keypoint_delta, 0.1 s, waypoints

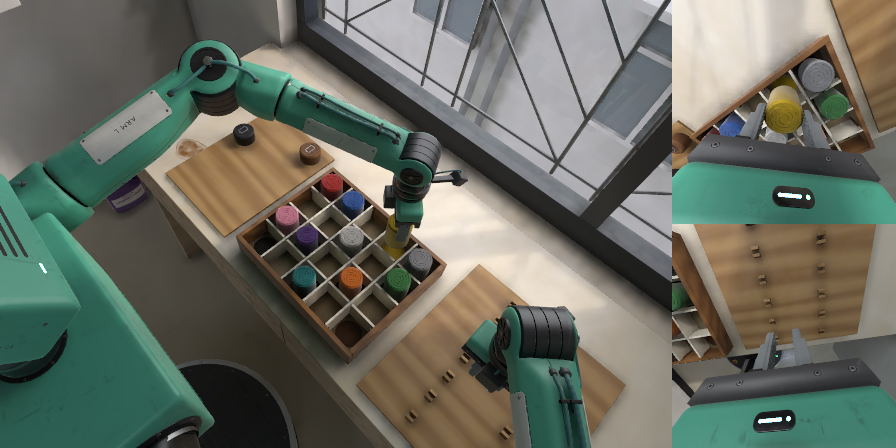R 258 746 180, 0 100 0, 69 0 -72, 25. L 154 800 506, 0 100 0, -4 0 -100, 52. Base. Camera 935, 2 85 53, 100 -2 0

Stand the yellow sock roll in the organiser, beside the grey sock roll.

R500500500500500501500500500 L501515499498499510498499490 B500500500
